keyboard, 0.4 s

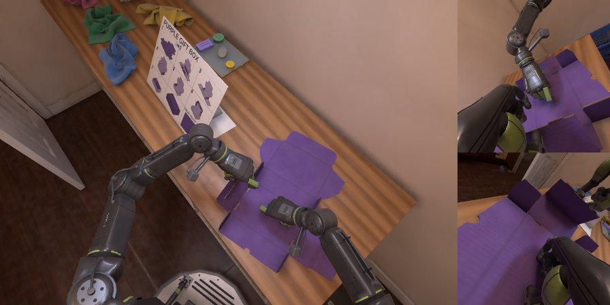R 156 907 204, 0 100 2, -82 -1 57, 26, tips 14 18 106, 16 76 107, 6 44 75, -10 40 66, -22 39 60. L 43 796 290, 16 99 -7, -90 17 40, 25, tips 17 -20 105, 16 -77 107, 6 -43 75, -10 -40 66, -22 -39 60. Base. Camera 1666, 0 89 45, 100 0 0

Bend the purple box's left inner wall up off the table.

R> z7 thumb 2 -1 0 L> d8 r40 s5 z3 thumb -1 3 1
